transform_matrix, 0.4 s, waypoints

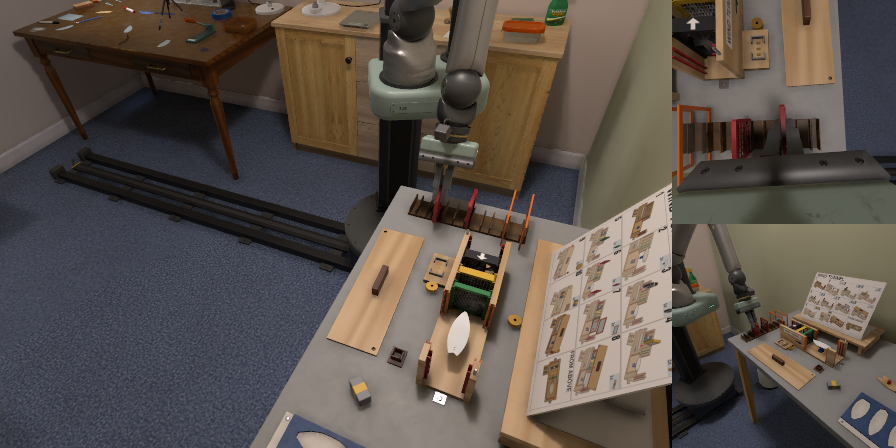R 500 25 67, 38 -15 -91, -37 -93 0, 6. Base. Camera 1229 -146 671, -73 -6 -68, -2 100 -6
matrix: 0.850 -0.369 0.376 0.500 -0.338 -0.929 -0.150 0.025 0.404 0.001 -0.915 0.067; gripper: 0.006
base: 0.000 0.000 0.000

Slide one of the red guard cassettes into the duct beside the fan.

matrix: 0.901 -0.167 0.400 0.513 -0.153 -0.986 -0.066 0.030 0.405 -0.002 -0.914 0.151
